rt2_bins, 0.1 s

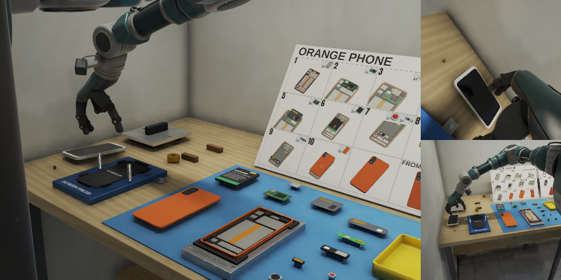R 554 -406 78, -8 -23 -97, 89 41 -17, 80, tips 15 -1 124, 24 94 126, 6 94 125, -10 40 66, -22 39 60. Base. Camera -471 23 409, 77 -55 -31, -58 -81 1

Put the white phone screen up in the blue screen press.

0 131 128 125 138 126 117 42 128 128 128 128 128 128 128 128 128 128 128 128 128 128 128 128 128 128
